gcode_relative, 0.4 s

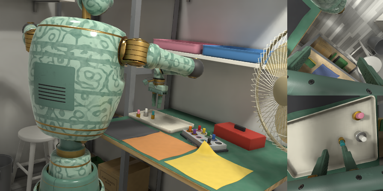R 501 -230 91, 0 1 -100, 51 86 1, 31. L 341 169 232, 0 0 -100, 0 100 0, 110. Base. Camera -1096 -669 519, 93 30 -22, 33 -94 8

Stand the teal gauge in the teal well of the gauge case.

T1 G91 G1 X9.1 Y13.4 Z-36.6 A0.0 B-0.1 C0.5 S31.0
